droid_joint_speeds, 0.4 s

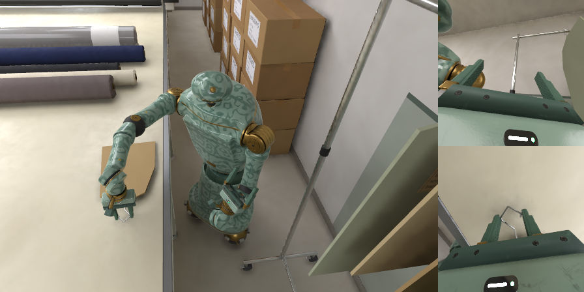R joints 121 -4 -103 38 -107 105 -41, 698 -17 33, 3 2 -100, 74 -67 1, 45. L joints 23 0 6 115 -23 108 -11, 362 307 169, -46 17 87, 36 93 1, 110. Torso joints 118. Camera 988 609 961, -61 -42 -67, -59 80 4

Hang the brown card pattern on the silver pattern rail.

[0.26, 0.38, 0.22, 0.59, 0.05, -0.12, 0.28, 0.68, 0.00, 0.00, 0.00, 0.00, 0.00, 0.00, 0.00, 0.00, 0.000]
